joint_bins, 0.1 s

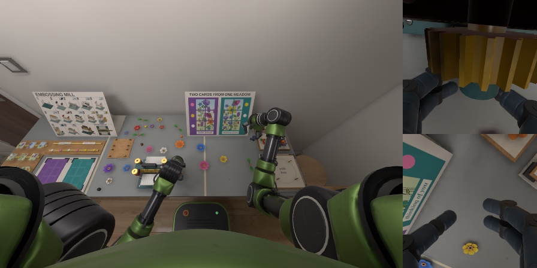R joints 16 10 115 32 -98 137, 527 -284 131, 0 0 -100, -76 -65 0, 31, tips 0 -25 145, 12 24 147, -12 23 146. L joints -28 -26 132 -17 -71 -152, 334 122 29, -2 -1 -100, 100 -1 -2, 27, tips 0 23 145, 12 -21 147, -12 -21 147. Torso joints 609. Base. Head 0 57. Camera 105 0 801, 54 0 -84, 0 -100 0

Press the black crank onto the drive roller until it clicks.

128 128 128 128 128 128 63 128 128 128 128 128 128 128 128 128 128 128 128 127 128 128 54 128 128 128 128 128 128 128 128 128 128 128 128 128 128 128
